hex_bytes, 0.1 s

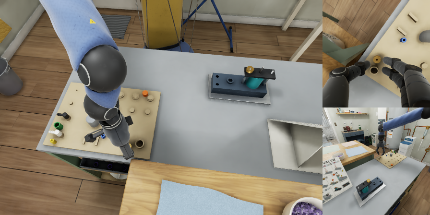R -139 629 210, 1 100 -1, -43 2 90, 32, tips 0 -27 176, 15 27 178, -15 27 178. Base. Camera 704, -2 88 48, 100 2 0

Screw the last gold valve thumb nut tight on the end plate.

80080682B800800800C6F800800800800800800800800800800800800
